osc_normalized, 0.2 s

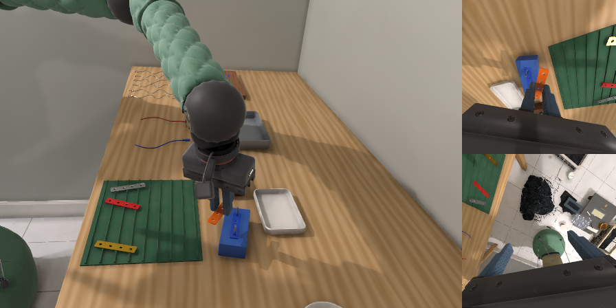R 641 18 269, 0 0 -100, 0 -100 0, 110. L 1027 304 87, -8 24 -97, -95 -31 0, 15. Camera 1376 -110 498, -55 68 -49, 74 66 8

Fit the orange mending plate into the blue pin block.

[0.000, 0.000, 0.000, 0.000, 0.000, 0.000, -1.00, 0.042, 0.140, -0.017, 0.011, 0.006, 0.309, 1.00]
